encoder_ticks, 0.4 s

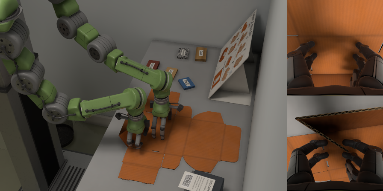R joints -13 10 5 92 137 134 58, 474 -81 19, -1 11 -99, 5 99 11, 33, tips 18 -24 131, 18 25 131, -18 25 131, -18 -25 131. L joints -21 13 42 35 35 -109 146, 547 20 17, 0 0 -100, 0 -100 0, 106, tips 18 61 146, 18 -61 146, -18 -60 147, -18 60 147. Torso joints 729. Base. Camera 876 -1179 1253, -24 72 -65, 96 29 -4
1903,2156,2105,3096,3604,3572,2705,33,18,-24,131,18,25,131,-18,25,131,-18,-25,131,1812,2192,2530,2444,2448,806,3708,106,18,61,146,18,-61,146,-18,-60,147,-18,60,147,729,0,0,2048

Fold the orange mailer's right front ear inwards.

1950,2179,2105,3072,3595,3577,2740,36,18,-26,131,18,26,131,-18,25,131,-18,-26,131,1810,2184,2505,2448,2429,842,3691,106,18,61,146,18,-61,146,-18,-52,149,-18,59,148,728,0,0,2048
